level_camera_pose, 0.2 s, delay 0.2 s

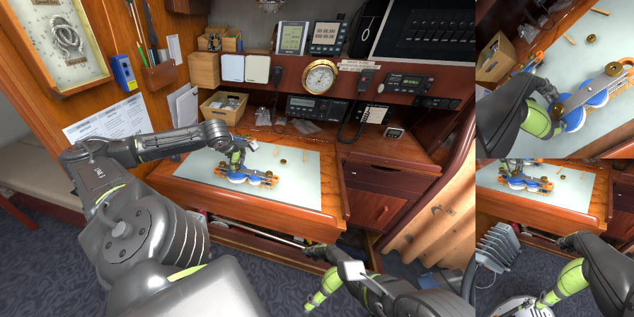R 155 464 165, -51 86 5, 29 12 95, 96, tips 15 -12 123, 21 106 124, 4 106 125, -13 107 122, -28 104 102. L -2 459 531, 1 100 1, -37 1 -93, 37, tips 15 -21 124, 23 -73 125, 6 -73 125, -10 -41 61, -22 -40 55. Base. Head 59 38. Camera 527, 0 62 78, 100 0 0
R539616291449586505529512595096t500500500i500500500m500500500r500500500l500500500 L499615383501600501463501407037t500500500i500500500m500500500r500500500l500500500 B500500500 E500500

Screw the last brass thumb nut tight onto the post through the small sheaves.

L499614383501600501463501407035t500499500i500501500m501501500r500500502l500500503
